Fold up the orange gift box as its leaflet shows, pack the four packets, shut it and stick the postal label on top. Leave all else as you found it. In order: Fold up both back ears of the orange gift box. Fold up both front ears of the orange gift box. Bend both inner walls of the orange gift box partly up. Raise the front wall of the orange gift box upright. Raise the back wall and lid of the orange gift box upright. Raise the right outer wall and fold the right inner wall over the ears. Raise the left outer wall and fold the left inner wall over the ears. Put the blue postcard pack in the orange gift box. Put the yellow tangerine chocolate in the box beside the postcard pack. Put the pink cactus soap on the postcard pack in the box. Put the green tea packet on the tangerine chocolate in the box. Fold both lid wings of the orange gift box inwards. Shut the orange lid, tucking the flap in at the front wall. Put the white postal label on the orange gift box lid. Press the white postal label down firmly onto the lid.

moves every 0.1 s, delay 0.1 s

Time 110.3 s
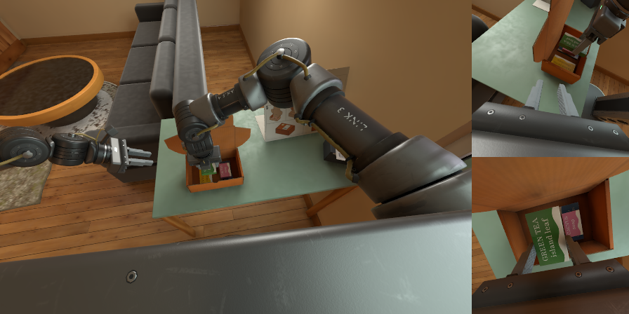C558 R473650331498599517599499516057e527551329 L424632330564571529542499409030e349553263 E494558

R496549500e497549489
R501537501e503535493
R502522500e503521496
R502509500
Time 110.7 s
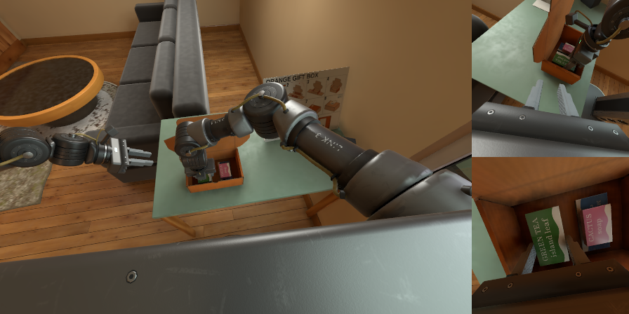C558 R468669330497599516599500517057e522570324 L424632330564571529542499409030e349554262 E494558

R502503500501500500500
hold
hold
R500500500
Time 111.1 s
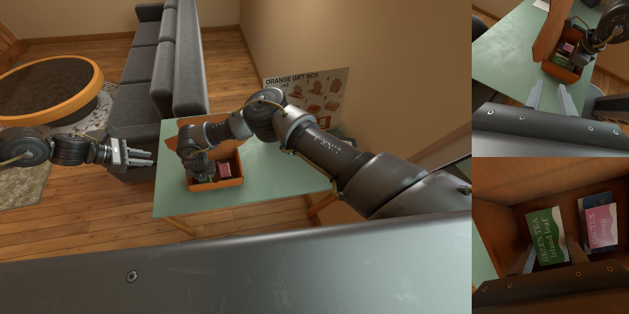C558 R468670331497598518599500517057e522571324 L424632330564571529542499409030e349554263 E494558

hold
hold
hold
R501500500500500500514
hold
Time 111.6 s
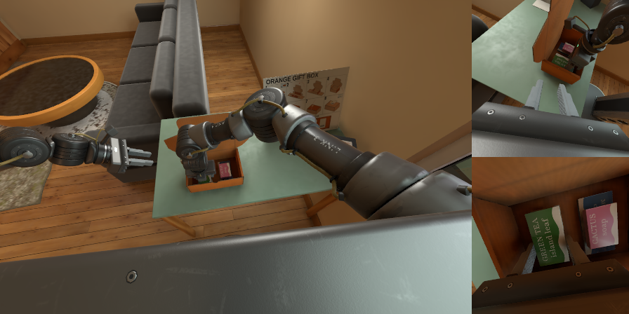C558 R468670331497598517599500517057e522571324 L424632330564571529542499409030e349554263 E494558

hold
hold
R501498500
R501479500
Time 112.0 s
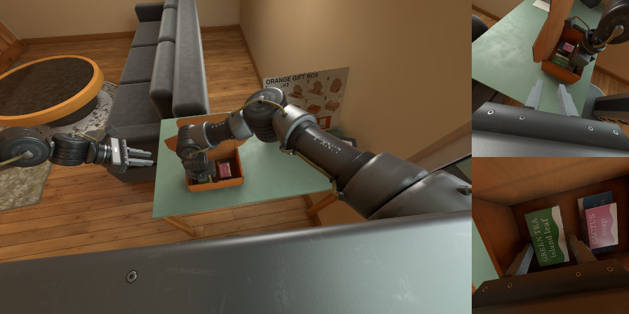C558 R468670331497598517599500517071e522571324 L424632330564571529542499409030e349554263 E494558

R503454500
R515442503
R531447505
R549465509e544463522
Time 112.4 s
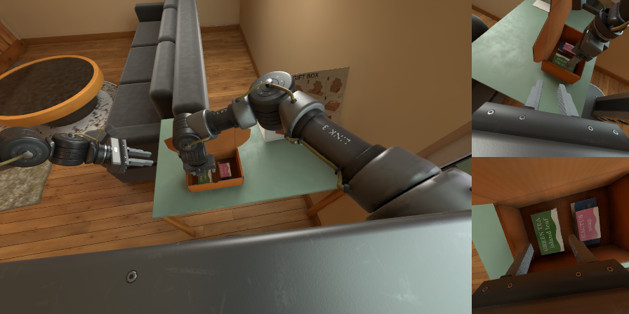C558 R470656331497598518599500517071e526562328 L424632330564571529542499409030e349554263 E494558

R562481511499500500494e555470521
R569491511497496500500e567479519
R570492510495491501482e577486515
R564489509492482503500e581488509
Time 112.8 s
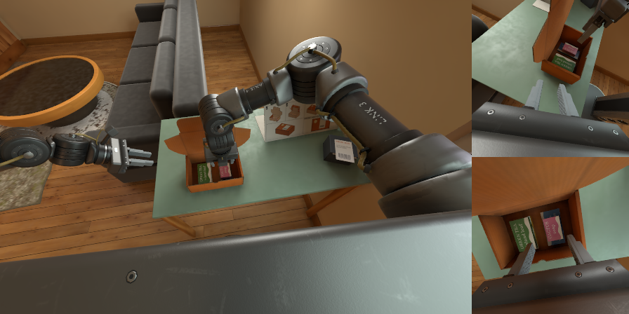C558 R493646335496599517598500519065e548550336 L424633330564571529542499409030e349554263 E494558

R557487507489474504486e582487502
R548486507489468505500e571488496
R542486508490466506494e557487492
R533487511495465507500
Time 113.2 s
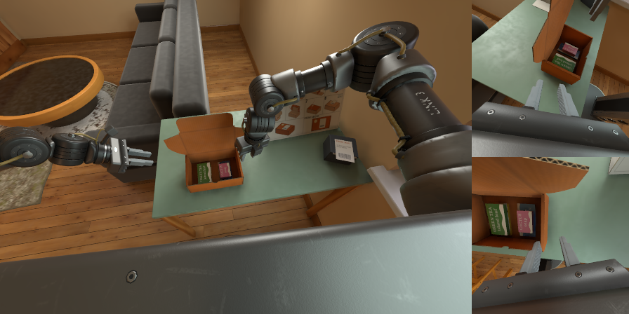C558 R516641338488599501587510549037e578545338 L424632330564571529542499409030e349553263 E494558

R526489515501465508500 L500500501500501501500
R517490520507465509500 L503500513497506508500
R511492522511466509500 L506500528494512518500
R506493526514467510500 L508499540491517525500
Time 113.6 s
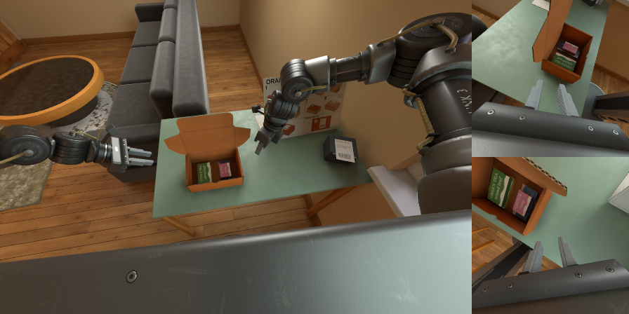C558 R527636344480598493553517583031e595541335 L425632332563573527540500408030e350553266 E494558

R503495528514468511500 L508499542490517527500
R496493534510467510500e503496499 L506498532492513521500
R489492538506466508500e481494506 L503498517496507512500
R486493532504474504500 L499499505499503505500
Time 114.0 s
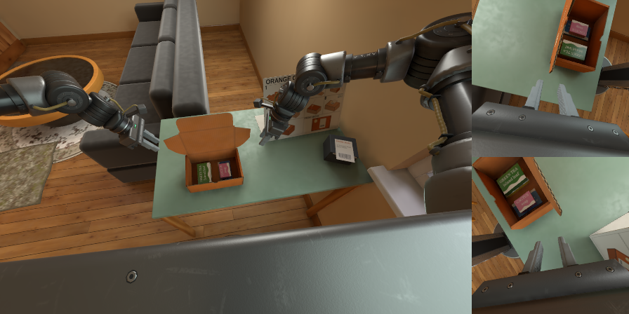C558 R528634355468595497509506599031e600539331 L427632346540592506519498402030e367543293 E494558

R487495519502485502500
R494498507500494500500
hold
hold
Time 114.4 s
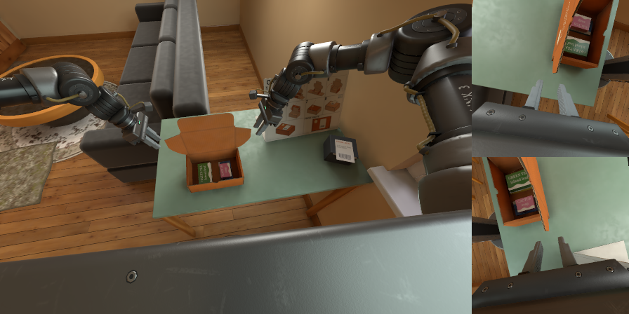C558 R524632364465593491483503598031e593538335 L428632348536593504517498401030e372542297 E494558

hold
hold
hold
hold
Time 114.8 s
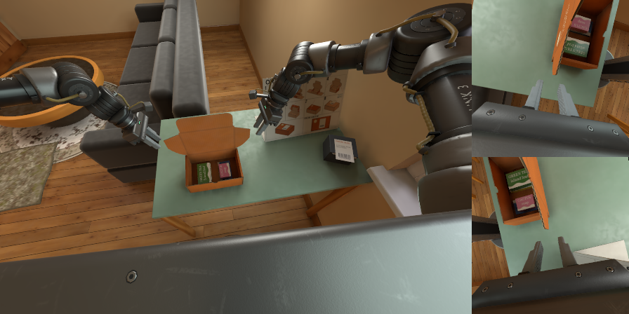C558 R524632364465593491483503598031e592538335 L427632348536593504517498401030e371542297 E494558

hold
hold
hold
R489500497 L510500500
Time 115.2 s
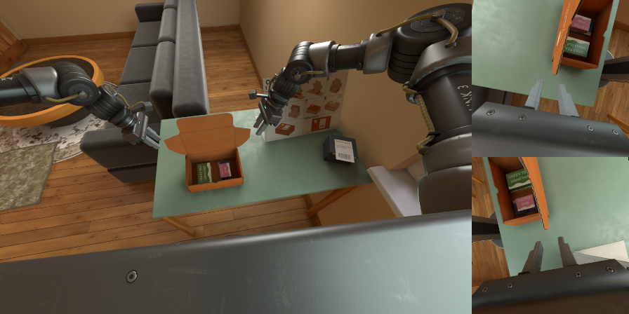C558 R524632364465593491483503598031e592538335 L427632348536593504517498401030e371542297 E494558

R478501495 L521500501499500500500
R472501494 L528500503
R474501495501501500469 L526500504500500500470
R483500496 L517500502
